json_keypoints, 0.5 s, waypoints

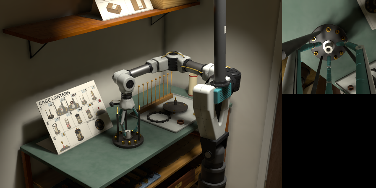R 497 83 63, 0 -1 -100, 29 -96 0, 61, tips 0 -37 199, 32 18 200, -32 19 199. Base. Camera -777 1592 1108, 57 -73 -38, -79 -61 0
{"arm": {"points": [496.9, 84.1, 183.3, 484.9, 122.2, 63.1, 508.3, 44.5, 63.5], "thumb": [0.0, -37.0, 199.5], "index": [31.9, 18.4, 199.6], "middle": [-32.1, 18.7, 199.4]}, "base": [0.0, 0.0, 0.000]}

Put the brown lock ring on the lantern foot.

{"arm": {"points": [488.5, 64.7, 351.1, 476.2, 103.1, 230.9, 499.9, 24.8, 231.3], "thumb": [0.0, -37.2, 199.5], "index": [32.2, 18.7, 199.6], "middle": [-32.1, 18.5, 199.4]}, "base": [0.0, 0.1, 0.000]}
